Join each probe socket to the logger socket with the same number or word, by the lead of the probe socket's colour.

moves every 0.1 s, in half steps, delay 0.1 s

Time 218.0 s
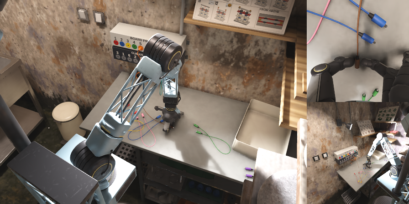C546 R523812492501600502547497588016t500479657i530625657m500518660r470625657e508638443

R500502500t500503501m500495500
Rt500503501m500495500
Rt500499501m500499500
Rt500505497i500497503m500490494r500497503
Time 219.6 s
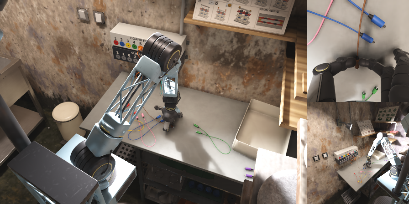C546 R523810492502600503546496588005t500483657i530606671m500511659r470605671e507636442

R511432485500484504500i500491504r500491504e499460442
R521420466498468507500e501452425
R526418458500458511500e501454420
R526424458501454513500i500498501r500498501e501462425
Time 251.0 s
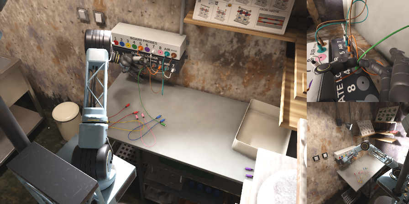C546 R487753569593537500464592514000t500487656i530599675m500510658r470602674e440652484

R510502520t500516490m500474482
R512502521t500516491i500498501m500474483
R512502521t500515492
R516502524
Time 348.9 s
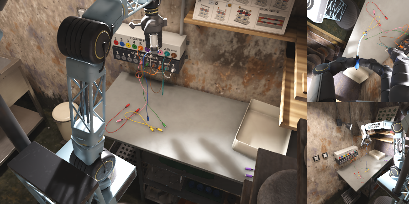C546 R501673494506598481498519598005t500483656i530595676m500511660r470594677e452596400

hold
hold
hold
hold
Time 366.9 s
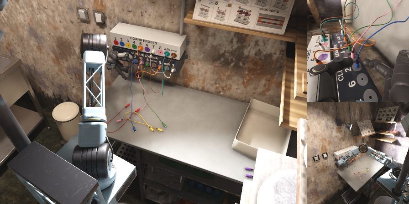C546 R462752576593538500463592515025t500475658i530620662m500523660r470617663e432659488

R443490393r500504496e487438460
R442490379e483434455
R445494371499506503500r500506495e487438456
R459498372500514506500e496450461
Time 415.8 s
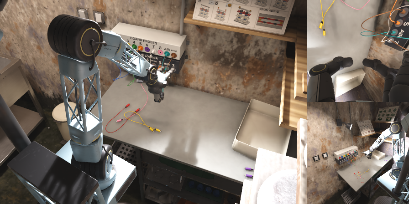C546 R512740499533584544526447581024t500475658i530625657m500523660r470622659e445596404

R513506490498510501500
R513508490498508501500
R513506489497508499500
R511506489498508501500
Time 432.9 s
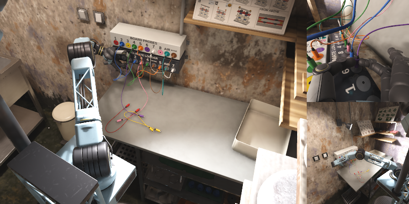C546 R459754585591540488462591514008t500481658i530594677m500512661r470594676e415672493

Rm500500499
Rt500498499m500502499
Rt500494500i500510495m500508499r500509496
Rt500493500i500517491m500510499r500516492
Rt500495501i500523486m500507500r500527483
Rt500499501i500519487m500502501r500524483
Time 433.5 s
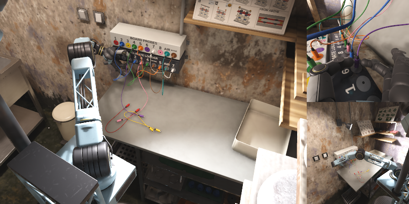C546 R459754585591540488462591514021t500476657i530606671m500520659r470605672e415672493

Rt500502501i500513490r500519485
Ri500508493r500514487
Rt500502500i500505495r500503497
Rr500498502
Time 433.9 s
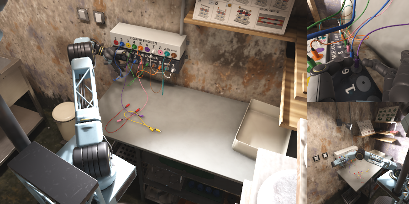C546 R459754585591540488462591514021t500477658i530622659m500521660r470628653e415672493

Ri500502498
hold
hold
R500500494502496499500
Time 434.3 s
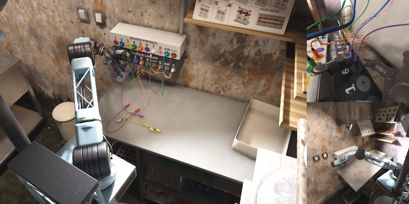C546 R459754585591540488462591514020t500477658i530624657m500521660r470625656e415673493

R498500490504492499500
R496498484506490498500
R498500484506488498500
R499500486504490499500
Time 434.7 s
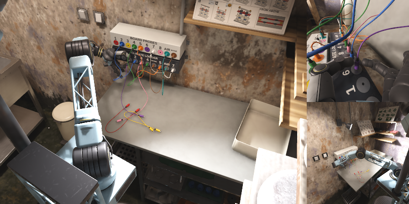C546 R458754583592539494463592514020t500477658i530624657m500521660r470625657e414668490

R497500486504492500500
hold
R499500498500498500500
hold
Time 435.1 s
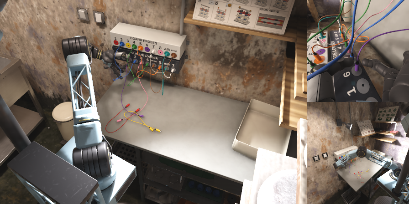C546 R458754581592538500462591515020t500477658i530624657m500521660r470625657e413662487

Rt500503500m500496500
Rt500505500m500495500
Rm500495500
Rt500504500m500495500
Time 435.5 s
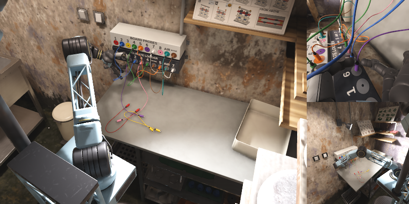C546 R458754581592538500462592514014t500480658i530624657m500517660r470625657e413662488

Rt500503500m500495500
Rt500503500m500495500
Rt500504500m500495500
Rt500504500m500495500
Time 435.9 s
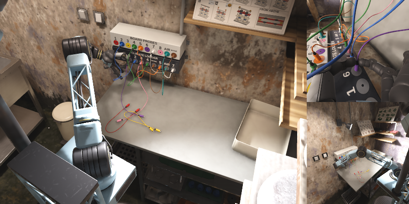C546 R458754581592538500462592514005t500483658i530624657m500512660r470625657e413662488

Rt500500499m500499499
Rt500505496i500498502m500490494r500498502
Rt500510492i500496504m500481487r500495505
Rt500516489i500493506m500475481r500491508
Rt500517490i500492506m500474482r500491507
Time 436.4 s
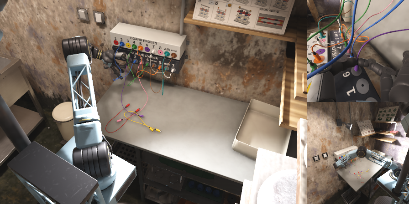C546 R458754581592538500462592514001t500485657i530623658m500509659r470623658e413662488

Ri500492506r500492506
Rt500518489i500492506m500474482r500492506
Ri500492505r500492505
Rt500519488i500492505r500492505
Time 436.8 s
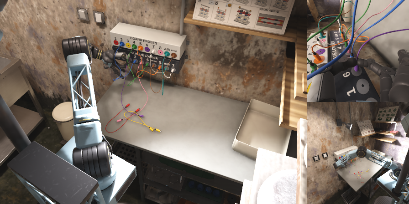C546 R458754581592538500462592514000t500485658i530614665m500507659r470613666e413662488

R498498501i500492505m500473481r500494504
R493496505i500492505m500473480r500493504
R492496507i500492504m500472480
R497498510t500519487i500491504r500497502
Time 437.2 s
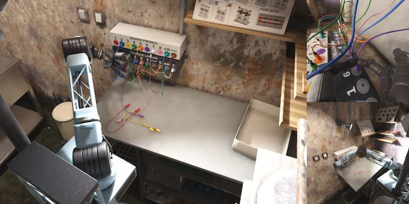C546 R458754581592538499462592514000t500486658i530604671m500508659r470605672e413662488

R501498513i500493504r500497501
R502498516
R503498518r500499500
R503498518t500520487r500497501
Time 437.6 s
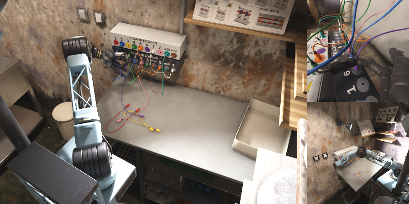C546 R458754582592538499462592514000t500486658i530596676m500508659r470599675e413664488

R503498518
R506498521i500499500r500496502
R507498523
R508498527
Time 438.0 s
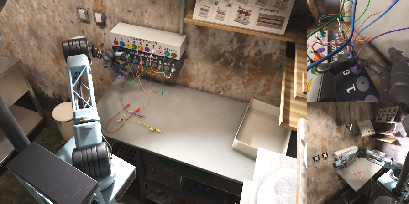C546 R457754582592538499462592514000t500486658i530595677m500508659r470597675e413665489

R509498529
hold
hold
R503498514
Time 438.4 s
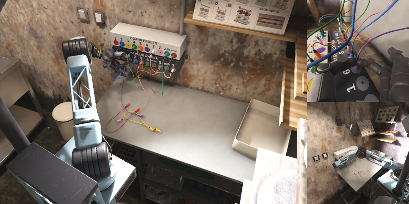C546 R457754583592538499462592514000t500485658i530594676m500508659r470595676e413665489

R499500503500500500500i500501500
R500500500t500513491i500508496m500481487r500507496
Rt500500496i500519489m500500496r500517491
Rt500491500i500522486m500513500r500527482
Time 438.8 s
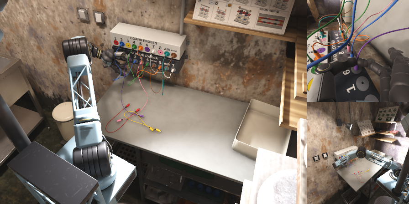C546 R457754582592538498463592514000t500485659i530596676m500508659r470596676e413664489

Rt500489501i500520487m500516501
Rt500489502i500513491m500517503r500514488
Rt500494500i500509493m500508501r500507494
Rt500498499m500502500
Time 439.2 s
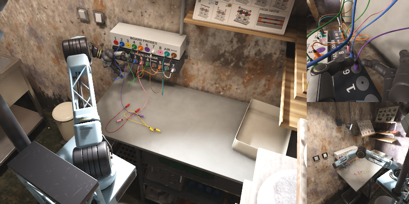C546 R457754583592538498463592514022t500477659i530620661m500521660r470621659e413664488

Rm500498500
Rt500501500
hold
hold
R497500499500498500500
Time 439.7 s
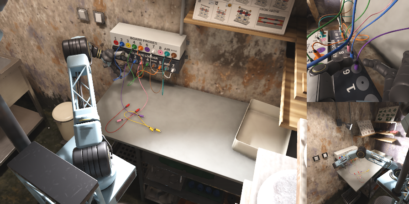C546 R457754583592538498463592514024t500475658i530624657m500523660r470625656e413664488

R497500499502498499500t500503499i500498502m500495498r500498502
R497498499502498499500t500501500i500501500m500499500r500500501
Rt500504500m500496500
Rt500504500m500496501
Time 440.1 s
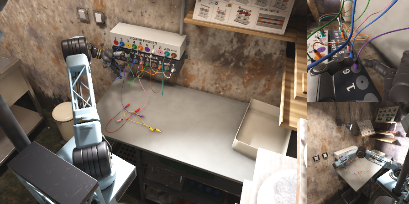C546 R457754583593538500463592514020t500477658i530625657m500520659r470625657e412664488

Rt500504500
Rt500504500m500495500
Rt500504500m500495500
Rm500495500
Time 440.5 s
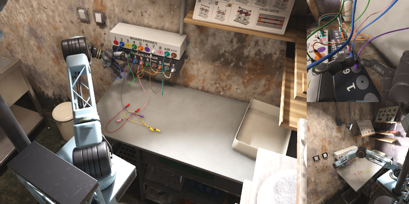C546 R457754583593538500463592514012t500481658i530624658m500516660r470624658e412663488

Rt500504500m500495500
Rt500504500m500495500
Rt500499500m500495500
Rt500505496i500499501m500492495r500499500
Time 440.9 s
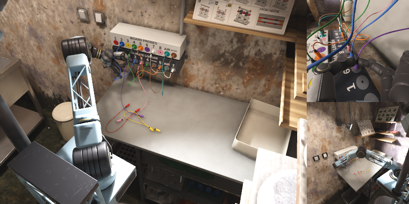C546 R457754583593538500463592514004t500484659i530624658m500511660r470624658e412663488

Rt500512492i500496503m500482487r500497503
Rt500516489i500492507m500477483r500493506
Rt500518489i500492507m500476483r500492506
Ri500492506r500491507
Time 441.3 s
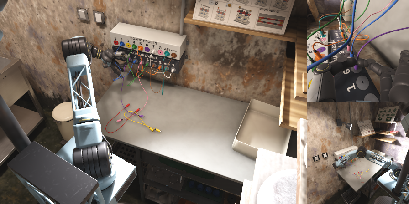C546 R457754583593538500463592514001t500484658i530619662m500508659r470619662e412663488

Rt500519488i500492506m500475482r500492505
Rt500520487i500492505m500473480r500493505
Ri500492505
Rr500494504
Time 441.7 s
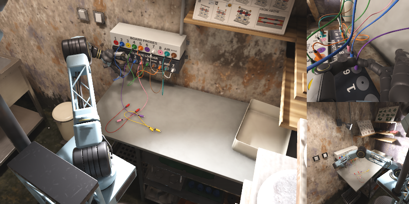C546 R457754582593538500463592515000t500485658i530609669m500508659r470609669e412663488

R501500502i500493504m500472480r500498501
R503498503
R504498505i500494503r500499500
R504498509i500496502r500497501
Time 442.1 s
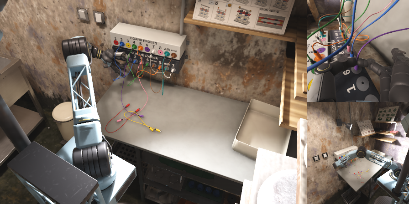C546 R457754582593538500463592514000t500485658i530602673m500508659r470606671e412664488

R503498514
R505498517i500496502r500495502
R505498519r500494503
R509498522
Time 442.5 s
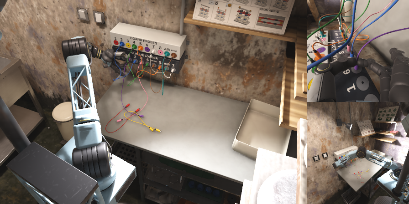C546 R457754583593538499463592514000t500485658i530598675m500508659r470601673e412664488

R510498526r500495502
R512498530
hold
hold
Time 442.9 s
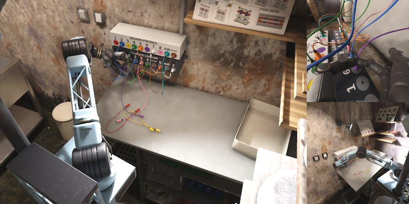C546 R457754583593538499463592514000t500485658i530596676m500508659r470595676e412665489

R506498515
R501500502500500500500i500499500
R500500500t500513491i500507496m500481487r500508496
R500500500t500500497i500517490m500500497r500517491
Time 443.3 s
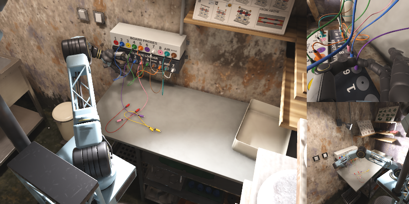C546 R457754583593538499463592514000t500485658i530596676m500508659r470595676e412664488

Rt500491500i500521487m500513501r500523487
Rt500489501i500519487m500516501r500517489
Rt500489502i500514489m500517502r500515488
Rt500494500i500510492m500508501r500506494
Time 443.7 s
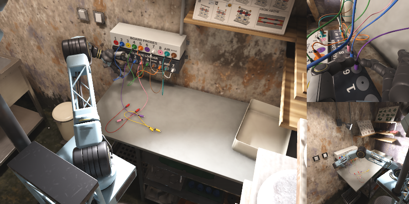C546 R457754583593538499463592514018t500478658i530617663m500519659r470617663e412664488

Rt500498499m500501500r500504496
Rm500498500
Rt500501500
Rr500505496
Rr500506495
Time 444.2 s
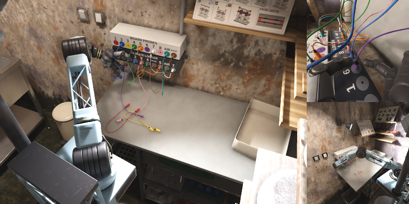C546 R457754583593538499463592514025t500475657i530625656m500523660r470616665e412664488

hold
R499498496r500505496
R485494489r500505496
R466490479r500505496
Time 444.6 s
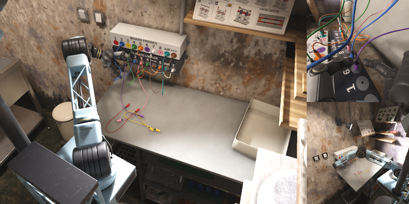C546 R457754582593538499463592514024t500475658i530625656m500523660r470619662e412664488

R437486465r500504497
R414484450
R407478427e463452461
R416472406e471438453
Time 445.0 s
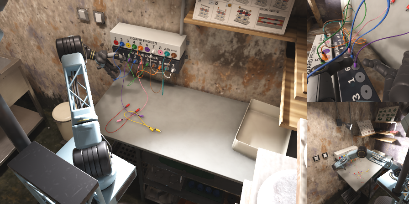C546 R445751576593538500463592514024t500475658i530625656m500523660r470624658e406659484

R432466391
R443464383
R470468372
R502476368499506503500
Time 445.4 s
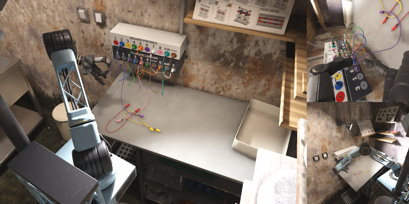C546 R430745554593538501463592514024t500475658i530625656m500523660r470624658e401644472

R540500381501522514500
R568526400506542528500
R587544415512556536500
R592550417516562541500
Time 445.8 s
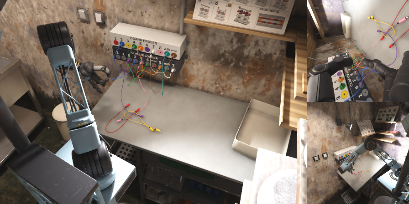C546 R435745529588546490457588522024t500475658i530625656m500523660r470624658e407630462

R594550416522564541500
R595550420525566537500
R596550422528566534500
R595550424531566531500
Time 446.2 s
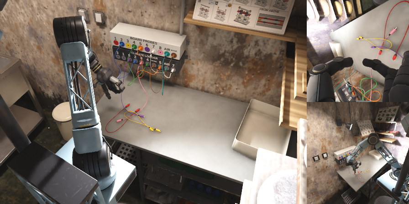C546 R453756511562570465452569554024t500475658i530625656m500523660r470624658e425622458

R595550424534564527500
R592550428537564524500
R593550431540564519500
R595550435540564514500
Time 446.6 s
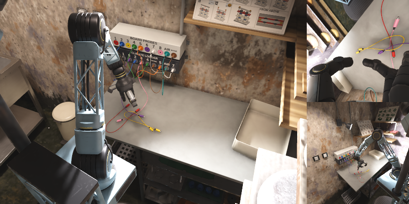C546 R472767496530588463475544586024t500475658i530625656m500523660r470624658e443615449

R594550440540562510500
R595550446541562506500
R597546451540564499500
R592544460537560496500
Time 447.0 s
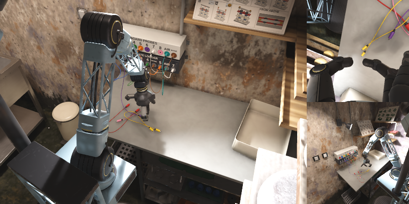C546 R491778483510598482516517597024t500475658i530625656m500523660r470624658e457612441

R569540484526540496500
R545534510514520497500
R526528535506506498500
R516522541502502499500
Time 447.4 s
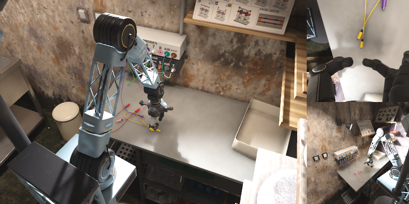C546 R506786480509600498546498589024t500475658i530625656m500523660r470624658e468614440

R508512527
R502504510
hold
hold
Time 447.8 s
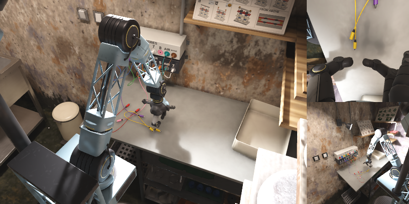C546 R508789485509600498547497588024t500475658i530625656m500523660r470624658e470617445

R497518497503502503500
R493540494505504509500
R493562492506506510500
R492572495506506510500
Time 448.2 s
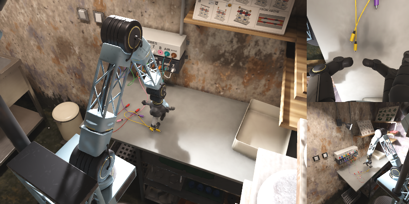C546 R507793485507600500548497588024t500475658i530625656m500523660r470624658e474619445

R490576497
R493570498
R489550504
R482526509
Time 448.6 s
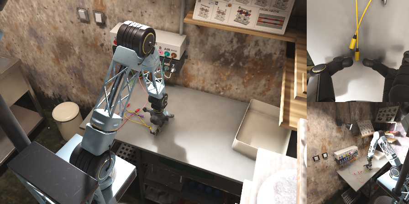C546 R505808484502600502551497586024t500475658i530625656m500523660r470624658e484629452

R481508512
R483502511
R490500506
hold
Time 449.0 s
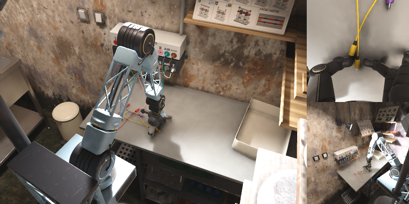C546 R502812486502600503551497586024t500475658i530625656m500523660r470624658e483631456

R505500496
R510502494
R509504496
R504506499
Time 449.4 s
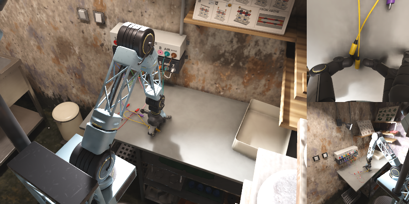C546 R502812486502600503551497586024t500476657i530625656m500523660r470624658e483631456

Rt500499501
Rt500500501m500499500
Rt500503501m500495500
hold
Rt500503501m500495500
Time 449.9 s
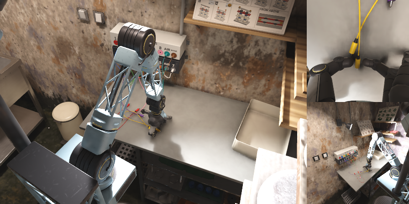C546 R502812486502600503551497586022t500476657i530625656m500522660r470624658e484632456

Rt500503501m500495500
Rm500495500
Rt500502501m500495500
Rt500503501m500495500
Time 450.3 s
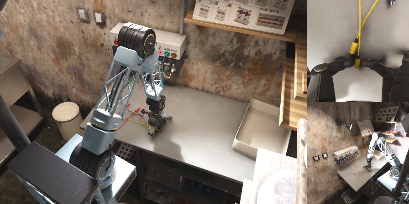C546 R502812486502600502551497586012t500480657i530625656m500515660r470624658e484632456

Rt500499501m500499500
Rt500505498i500496503m500490494r500499501
Rt500512493i500493506m500480486r500496504
Rt500517490i500493506m500473480r500492507
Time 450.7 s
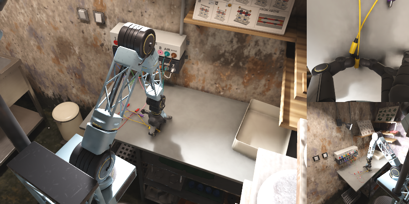C546 R502812486502600503551497586009t500481657i530624657m500513660r470624658e484632456

Ri500492506m500475483r500491507
Rt500517492i500492506m500474483r500492506
Ri500492506r500492506
Rt500516491i500492505r500492506
